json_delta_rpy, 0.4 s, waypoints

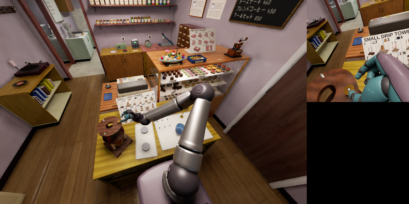R 539 215 349, 13 79 -60, 99 -17 0, 14, tips 15 27 123, 16 68 124, 6 43 74, -10 40 66, -21 39 59. Base. Camera 21 129 979, 68 -22 -70, -30 -95 0

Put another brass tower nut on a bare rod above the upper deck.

{"arm": {"position": {"x": -32.6, "y": -161.3, "z": -18.6}, "rotation": {"roll": -23.7, "pitch": 3.9, "yaw": 12.2}, "grip": 0.21, "thumb": {"thumb_x": -0.2, "thumb_y": -4.7, "thumb_z": 0.7}, "index": {"index_x": -1.0, "index_y": 3.7, "index_z": 0.7}, "middle": {"middle_x": -0.1, "middle_y": 0.6, "middle_z": 1.0}, "ring": {"ring_x": -0.1, "ring_y": 0.6, "ring_z": 1.0}, "little": {"little_x": -0.4, "little_y": 0.2, "little_z": 0.6}}, "base": {"forward": 0.0, "left": -0.2, "turn_left": 0.0}}
